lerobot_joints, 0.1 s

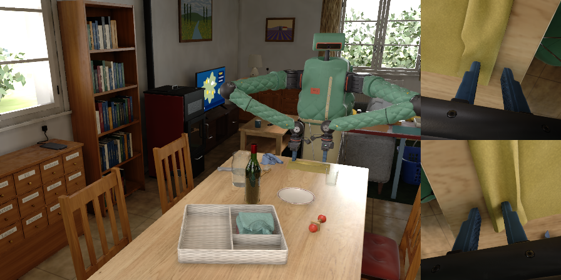R joints 89 36 -124 132 62 -66 10, 486 -90 14, 4 0 -100, 100 5 4, 30. L joints 87 39 -119 134 64 -70 13, 480 96 41, 3 0 -100, -100 -4 -3, 30. Torso joints 697. Base. Camera 2655 321 811, -87 -40 -30, -42 91 0
{"right_j1.pos": 88.5, "right_j2.pos": 36.4, "right_j3.pos": -123.5, "right_j4.pos": 131.7, "right_j5.pos": 61.7, "right_j6.pos": -66.3, "right_j7.pos": 9.7, "right_grip.pos": 27, "left_j1.pos": 87.1, "left_j2.pos": 39.4, "left_j3.pos": -118.7, "left_j4.pos": 134.0, "left_j5.pos": 63.8, "left_j6.pos": -70.4, "left_j7.pos": 12.7, "left_grip.pos": 27, "t1.pos": 696.7, "forward.pos": 0.0, "left.pos": 0.0, "turn_left.pos": 0.0}

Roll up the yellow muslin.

{"right_j1.pos": 88.5, "right_j2.pos": 36.4, "right_j3.pos": -123.6, "right_j4.pos": 131.6, "right_j5.pos": 61.8, "right_j6.pos": -66.1, "right_j7.pos": 9.6, "right_grip.pos": 27, "left_j1.pos": 86.2, "left_j2.pos": 39.2, "left_j3.pos": -119.0, "left_j4.pos": 133.3, "left_j5.pos": 62.9, "left_j6.pos": -70.1, "left_j7.pos": 12.7, "left_grip.pos": 27, "t1.pos": 696.5, "forward.pos": 0.0, "left.pos": 0.0, "turn_left.pos": 0.0}
